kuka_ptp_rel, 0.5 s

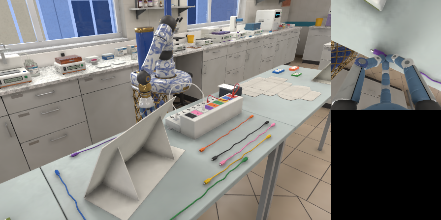R joints 32 49 -30 105 40 39 4, 321 -365 26, 0 4 -100, -1 -100 -4, 2, tips 0 -10 146, 8 5 147, -7 4 147. Torso joints 583. Base. Camera 1217 -991 593, -69 58 -42, 66 75 -4

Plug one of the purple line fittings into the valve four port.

PTP_REL {A1 -0.82, A2 -0.68, A3 -0.03, A4 1.58, A5 0.34, A6 -2.36, A7 -0.12}
GRIP(6.7)
SET_thumb({thumb_x 0.0, thumb_y -7.0, thumb_z 2.6})
